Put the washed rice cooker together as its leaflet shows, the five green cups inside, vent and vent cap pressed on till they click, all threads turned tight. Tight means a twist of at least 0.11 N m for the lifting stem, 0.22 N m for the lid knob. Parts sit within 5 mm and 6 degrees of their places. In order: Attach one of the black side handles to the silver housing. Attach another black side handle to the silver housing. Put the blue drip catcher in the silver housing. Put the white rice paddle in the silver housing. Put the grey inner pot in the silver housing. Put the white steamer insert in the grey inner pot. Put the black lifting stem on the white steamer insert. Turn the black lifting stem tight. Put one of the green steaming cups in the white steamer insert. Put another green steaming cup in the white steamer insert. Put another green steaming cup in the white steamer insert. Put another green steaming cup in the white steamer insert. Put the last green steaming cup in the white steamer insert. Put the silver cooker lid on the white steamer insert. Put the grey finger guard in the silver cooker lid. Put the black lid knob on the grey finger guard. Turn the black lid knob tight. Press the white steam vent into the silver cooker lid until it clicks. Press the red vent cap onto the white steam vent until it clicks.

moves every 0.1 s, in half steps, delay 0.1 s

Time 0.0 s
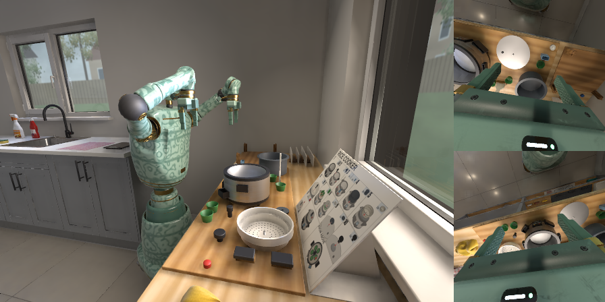C513 R453525483499600500528501596110e415499429 L505529552500600500528500596110e490485623

hold
B501498500
B504491501
R499500499 L499500499 B508482502
L500500494 B512474503
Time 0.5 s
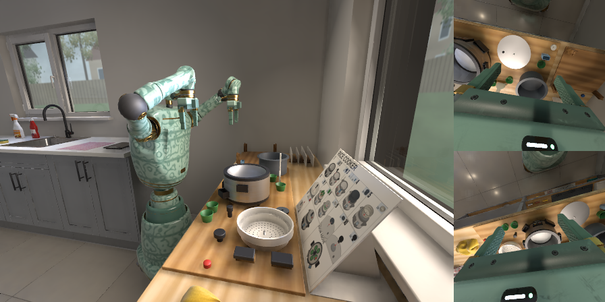C513 R453525480499600499528501596110e416498425 L505529549500600500528500596110e491485620

B515466503
B518459504
B521454505
R500500497 B523450505
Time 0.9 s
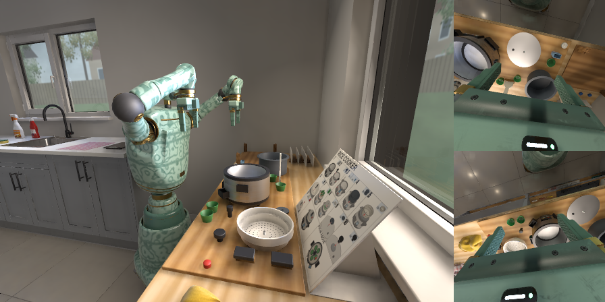C513 R457525462499600500526501596110e421499407 L508529532500600500527500596110e493485602

B524447505
B524447505
B524447505
B523448505
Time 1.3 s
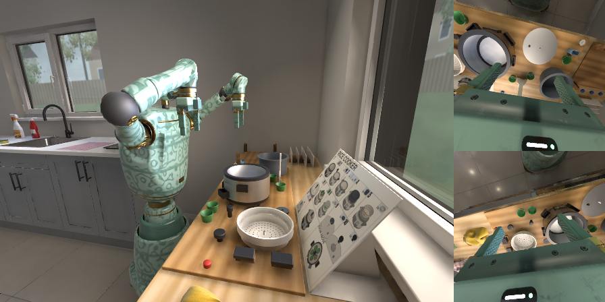C513 R462525441499600500525501597110e425499389 L512529511500600500526500597110e495485585

B521452505
B519457504
B517464503
B513472503
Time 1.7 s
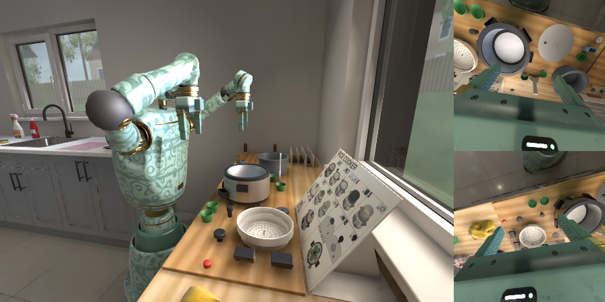C513 R466526420499600500524500597110e430499367 L515529491500600501524499597110e498485564

B509480502
B505488501
hold
hold
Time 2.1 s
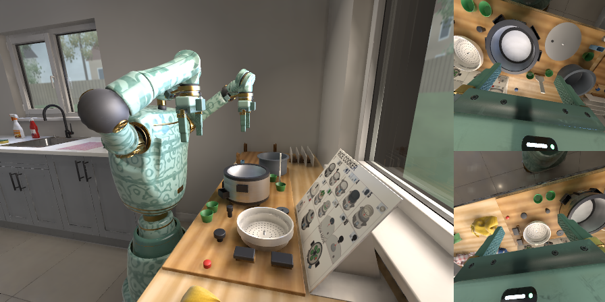C513 R468526412499600500523500597110e433499357 L517529484500600501524499597110e499485555

hold
hold
hold
R507512490500510500468 L498506514500500500460
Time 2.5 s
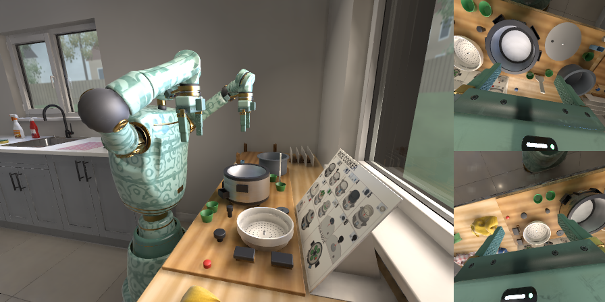C513 R468525413499600500523501597110e433499357 L517529484500600500524500597110e499485555

R517526478500522500500 L499516534500500500460
R535550459501538501500 L502530561500500500463
R550568442501554501500 L503542583
R558582433501564501500 L501552600
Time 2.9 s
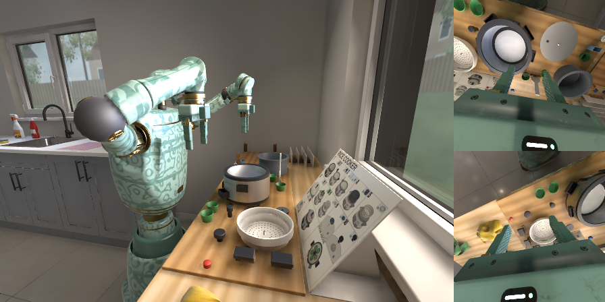C513 R475536404498600501548500587078e431506354 L517535496500600500524500597058e499489567

R560586431501568501500 L500554608
R560586428501570501500 L500554608
R562586426500568500500 L501554606
R562588426500568500500 L501556609
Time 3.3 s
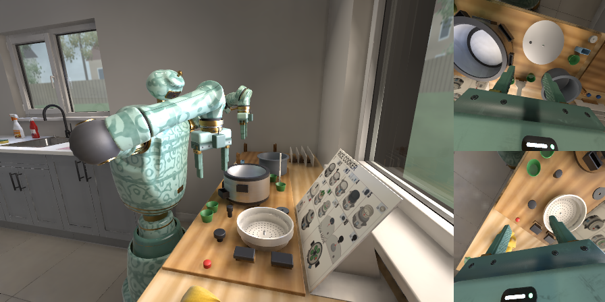C513 R486552391497600503581501558078e430514351 L518545516501600500524500597058e495498583

R562588429500568500500 L501556609
R560590431501570499500 L501554609500502500500
R558592433501568499500 L501554609
R550598442501564499500 L501554609
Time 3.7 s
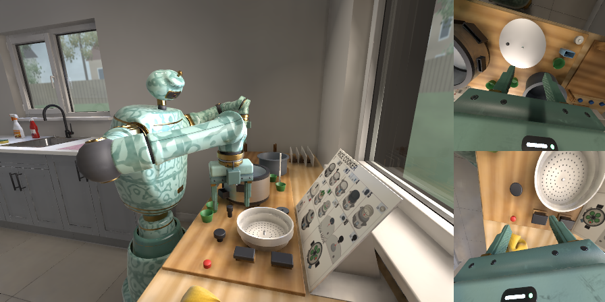C513 R499572376498600505599502511078e432524351 L518557540500600499525501597058e483511601

R540598456501558499500 L502556607503500500500
R524580473500536497500 L501562603
R509554490500514497500 L500570595
R501528499500504497500 L500578584
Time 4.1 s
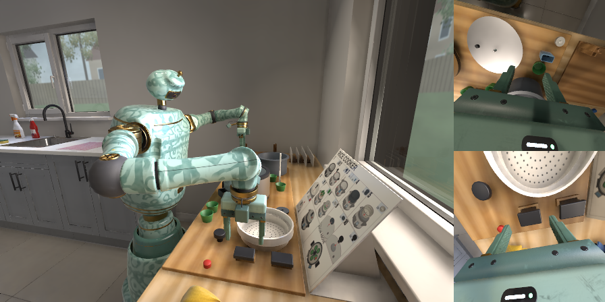C513 R506590368500600506597502478078e435533352 L519570562500600500525500597058e468522613

R500512500 L500580568
L502568540
L501550514
L500526503
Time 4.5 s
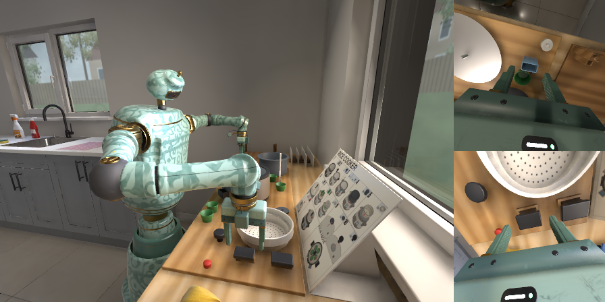C513 R506593368500600506597501477078e435535352 L519587574500600500525500597058e460528616

R500500500
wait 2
L500500500
hold
R500500500
R497504500
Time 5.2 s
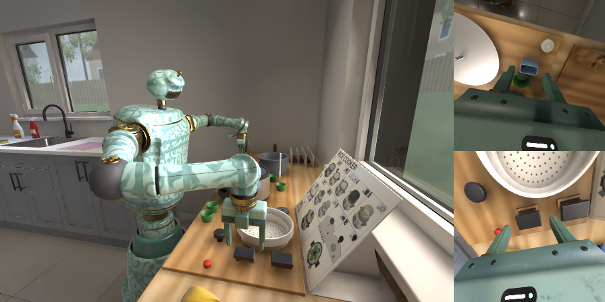C513 R506593368501600506597501477078e435535352 L519588574500600500525500597058e460528616

R496514499
R496526499497500500500
R497532500
R499530501
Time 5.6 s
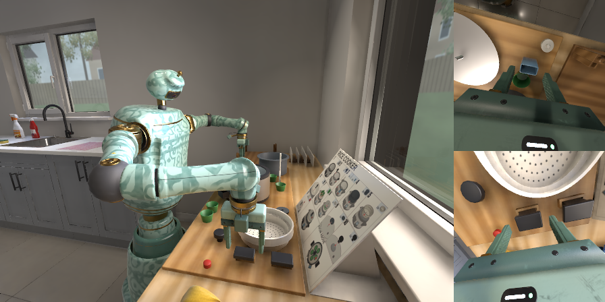C513 R505596368500600505597501477078e434536352 L519588574500600500525500597058e460528616

R499522501
hold
R499502501
R499500501500500500462
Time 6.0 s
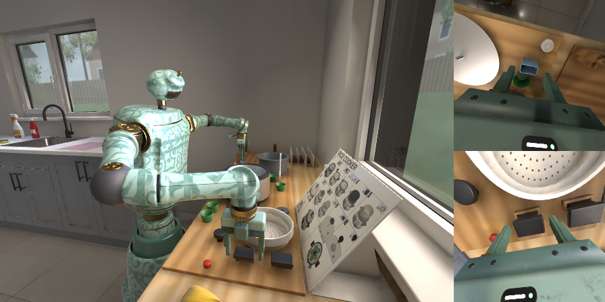C513 R505601368500600505597501477078e435538352 L519588574500600500525500597058e460528616

hold
hold
hold
R500498500
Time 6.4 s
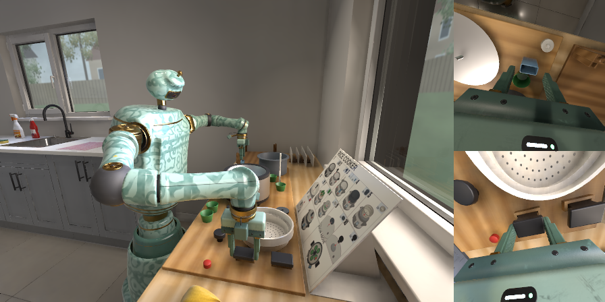C513 R505601368500600505597501477055e435538352 L519588574500600500525500597058e460528616

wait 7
R499470499
R497440503
R500414521
R501404544
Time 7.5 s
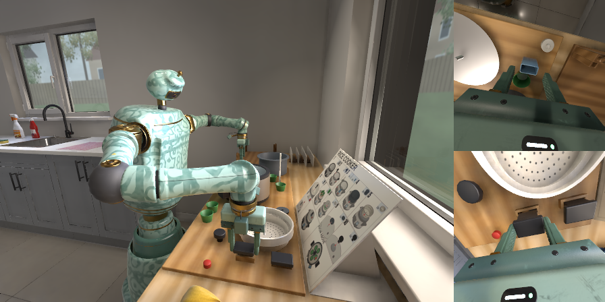C513 R505595368501600505597500477055e434535352 L519588574500600500525500597058e460528616

R504416573499500501500
R503436600497500503500
R503454616
R503462622497500500500
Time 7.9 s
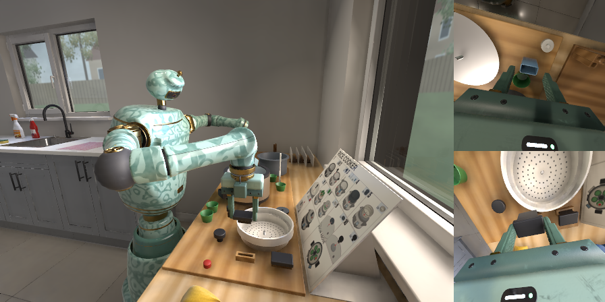C513 R506578383500600503597501477055e439529354 L519588574500600500525500597058e460528616

R502466623
R503466624499500501500
R503468624499498501500e574492556
R503468622497498500500e574492564
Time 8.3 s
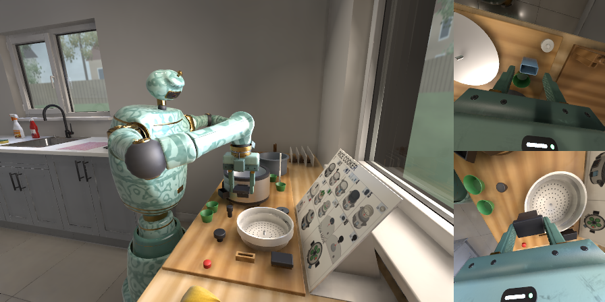C513 R507570409500600501597500476055e453526362 L519588574500600500525500597058e460528616

R503474613
R502484599500500500500
R502506564
R501524525
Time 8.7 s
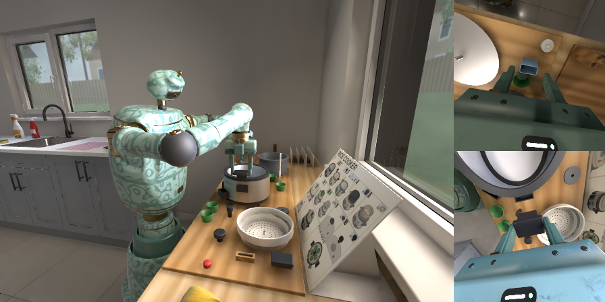C513 R508565433499600499597500477055e467524376 L519588574500600500525500597058e460528616

R500524503
R499512499500500500500
hold
hold
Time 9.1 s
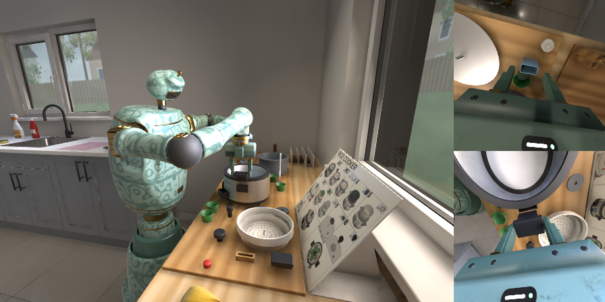C513 R508569436500600499597500477055e469526378 L519588574500600500525500597058e460528616

hold
hold
hold
R500504506
R502510510500502500500
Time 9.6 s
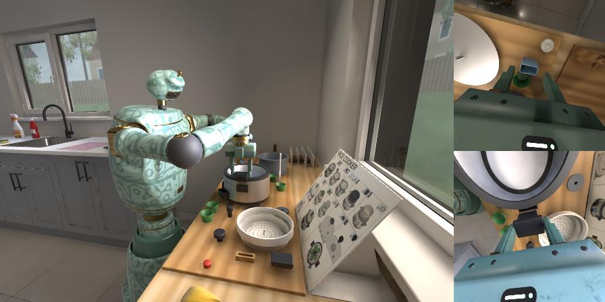C513 R508569436500600499597500477055e469526378 L519588574500600500525500597058e460528616

R502516507
R501516501
R499514499
R497512497
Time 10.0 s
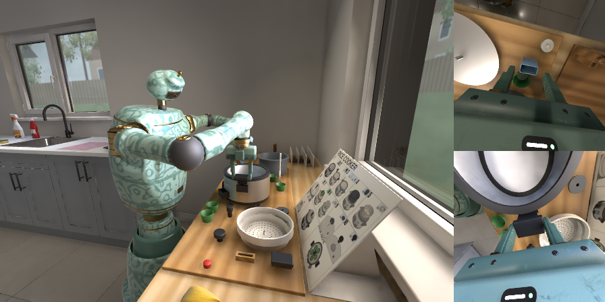C513 R509573438499600499597500476055e470529379 L519588574500600500525500597058e460528616

R499510499
R500510500
hold
hold
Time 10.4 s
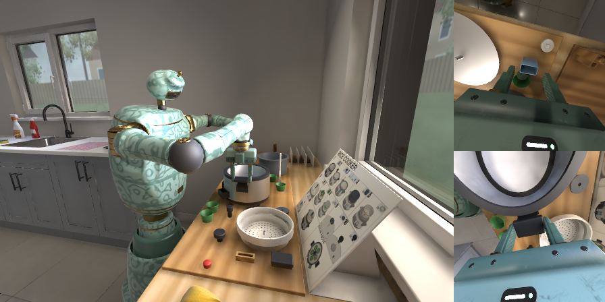C513 R509575437499600499597500476055e469530378 L519588574500600500525500597058e460528616

hold
R497516500
R499532501
R500526500
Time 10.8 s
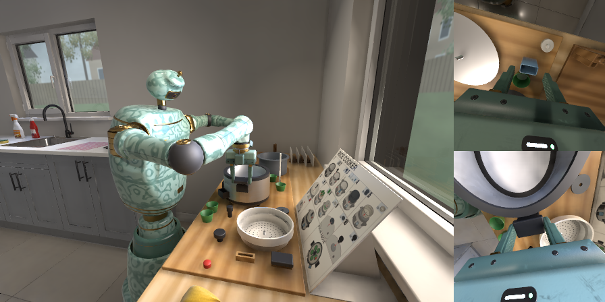C513 R508578437499600499597500476055e469531378 L519588574500600500525500597058e460528616

R500508500
hold
hold
R499500499499500501513
hold
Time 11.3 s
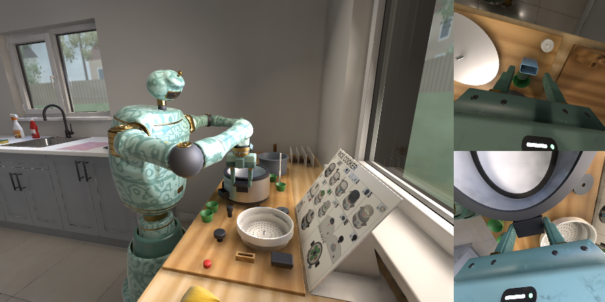C513 R509580438500600499597500476055e469533378 L519588574500600500525500597058e460528616

hold
R499498501
hold
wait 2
R500468500
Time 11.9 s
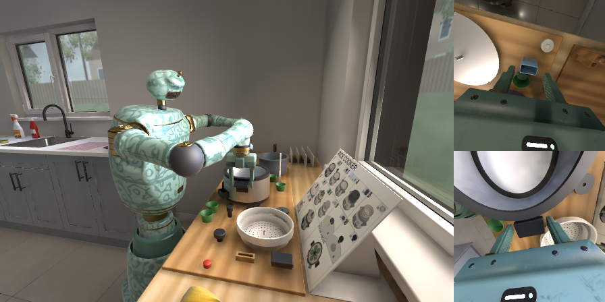C513 R508580438499600499597501476068e469532379 L519588574500600500525500597058e460528616

R500436497501504499500
R503428481504530498500e492472490
R511442461504558498510
R520468440506576497500
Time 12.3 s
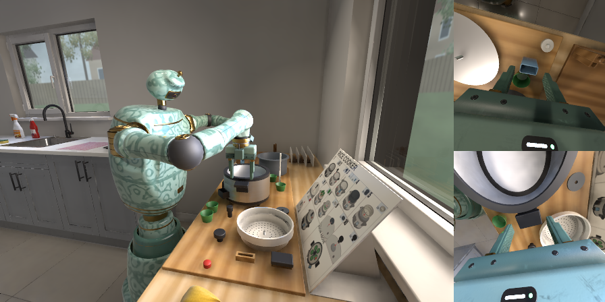C513 R509570436500600500595500468068e469527378 L519588574500600500525500597058e460528616

R525488428507584495500
R525498422507586495500
R525500422505586494500
R526500421502586491500e472522474
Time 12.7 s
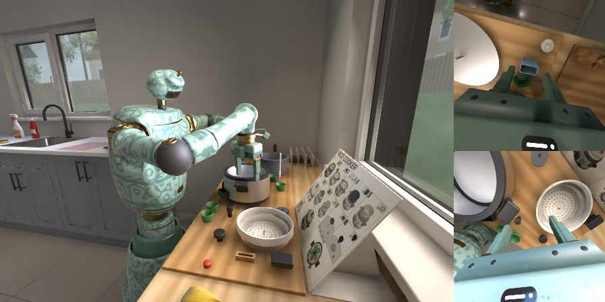C513 R514565422504600504560501420078e463529370 L519588574500600500525500597058e460528616

R527500419501586493500e475512477
R526500418500584492500e476498479
R526498418498584493500e479486481
R524502420497586492500e484490485
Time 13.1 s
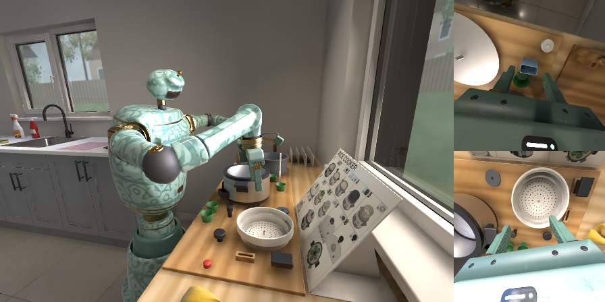C513 R520566404511599500500500400078e457531365 L519588574500600500525500597058e460528616

R523508421497588492500e488490489
R522516425495586493500e494488495
R519526428493586493500e499488499
R515538433491586495500e504492504
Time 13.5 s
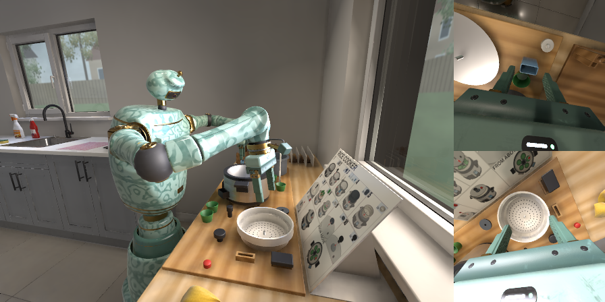C513 R526568385513598488433499426078e454528363 L519588574500600500525500597058e460528616

R514548437491586495500e509496508
R514552440493586496500e519500515
R513556441491584498500e527506521
R512556446490580499500e531512528
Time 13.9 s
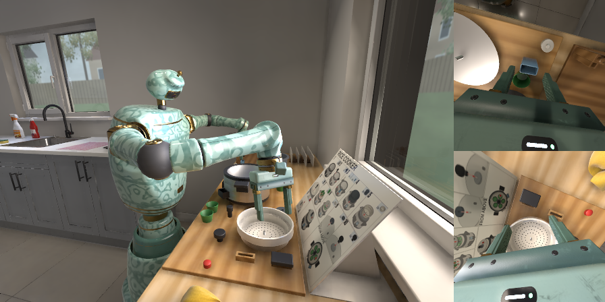C513 R528577373505597477404499473078e456528365 L519588574500600500525500597058e460528616

R509556454492570500500e533516532
R504552474496542499500e524514521
R502544491499516499500
R500526500
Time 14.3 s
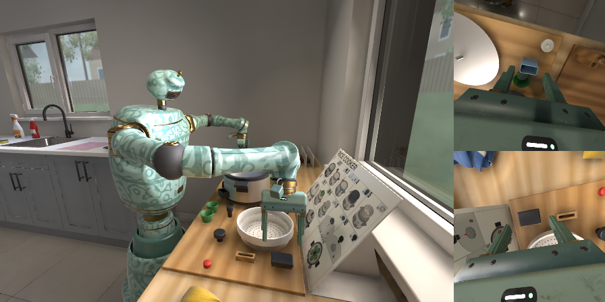C513 R530589363493596472402499522078e462531370 L519588574500600500525500597058e460528616

R499510501
hold
R499502501
hold
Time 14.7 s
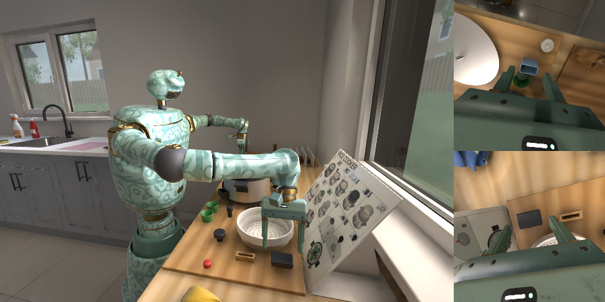C513 R530593363493596472403500523078e463532370 L519588574500600500525500597058e460528616

hold
hold
R499504499
R498514496499500501500
R497526492
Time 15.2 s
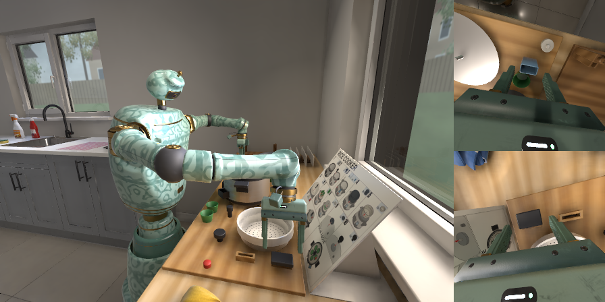C513 R530593363493596472403500523078e463533370 L519588574500600500525500597058e460528616

R498534490
R498530490
R497520494
R497508497
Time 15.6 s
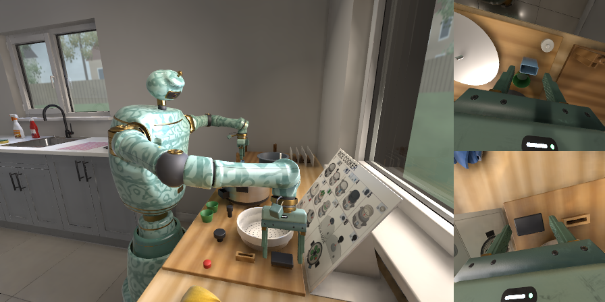C513 R530600361492596471403499523078e463536371 L519588574500600500525500597058e460528616

R499502499
hold
R500498500500500500462
hold
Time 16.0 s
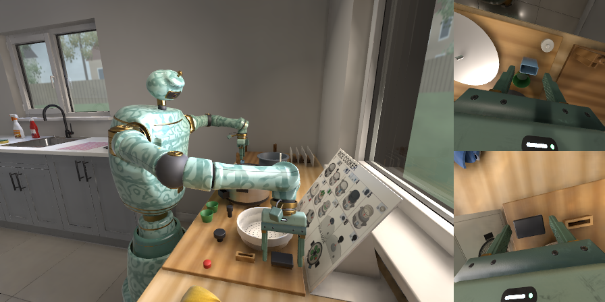C513 R530601361492596471403499523078e463537371 L519588574500600500525500597058e460528616

hold
hold
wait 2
R499474501
R499446504500498500500
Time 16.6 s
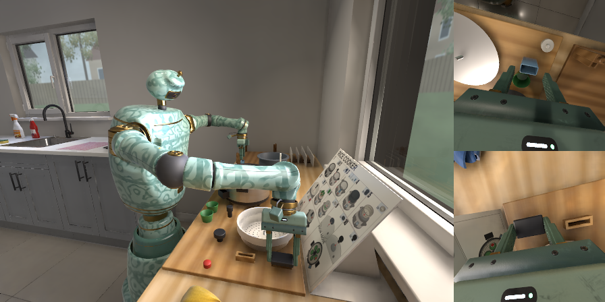C513 R530601361492595471403499523055e463537371 L519588574500600500525500597058e460528616

R499420518500486500500
R499408540500470500500
R499410567499450501500
R499418588499434501500
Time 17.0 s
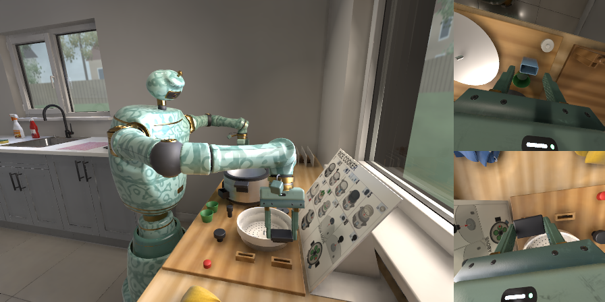C513 R530584367497595470400500507055e461528369 L519588574500600500525500597058e460528616

R499424599499426501500
R498426601500424500500
R499430602500424500500
R499436605500426500500
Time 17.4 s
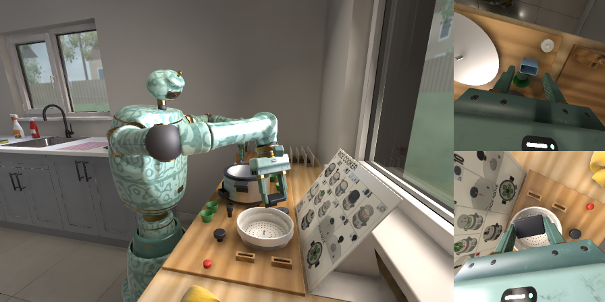C513 R530568388513595472411499455055e460518368 L519588574500600500525500597058e460528616

R500448613500426500500
R499462618500426500500
R497476622500424497500
R496486626500424497500
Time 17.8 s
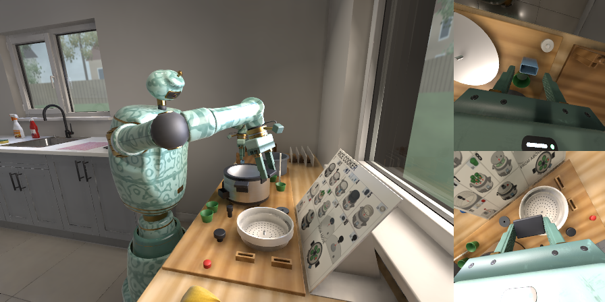C513 R530557415527595484454498411055e464511374 L519588574500600500525500597058e460528616

R495494628501426499500
R495498631503426500500
R494500632501424499500
R491500632501424499500
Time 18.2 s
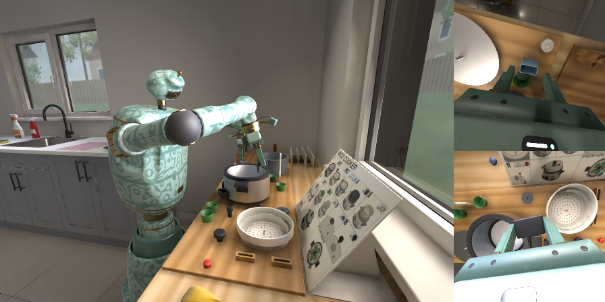C513 R529557439531595499500499400055e469511380 L519588574500600500525500597058e460528616

R491500632503424497500
R492500631504424498500
R492500631503426500500
R489498631503426497500
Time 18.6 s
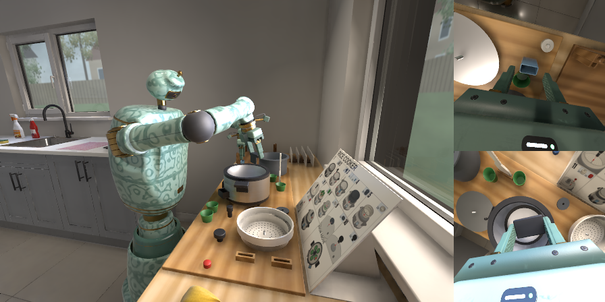C513 R528557466527595516553499415055e476513393 L519588574500600500525500597058e460528616

R488498632503426497500
R488504627504426498500
R488528608503430500500
R491552581503440500500
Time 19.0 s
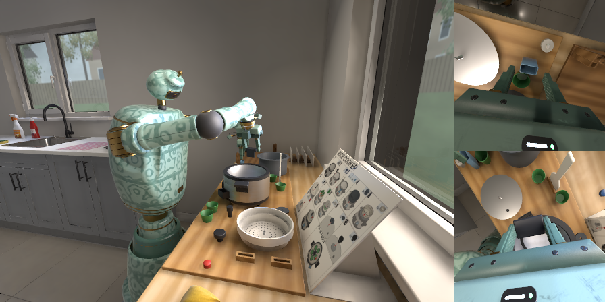C513 R525558493515594529590500455055e482513412 L519588574500600500525500597058e460528616

R497556545504462498500
R498544517
R497526503
R499512499500500500500
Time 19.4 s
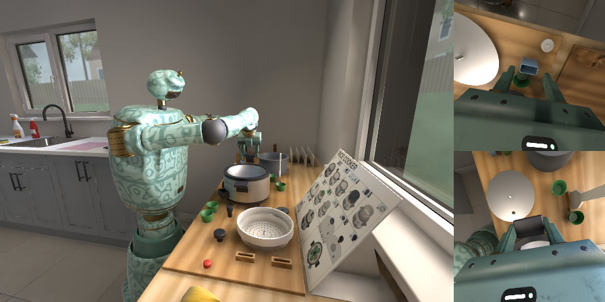C513 R525568502508594533597500477055e484520421 L519588574500600500525500597058e460528616

hold
R500500500
hold
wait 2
R497504494e501510496
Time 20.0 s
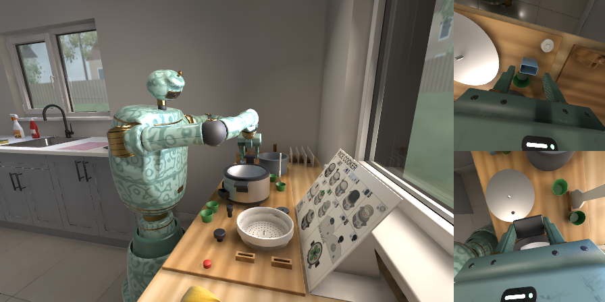C513 R525569502508594533597500477055e484521421 L519588574500600500525500597058e460528616

R497512492499502499500
R498516493
R500518497
R499520499
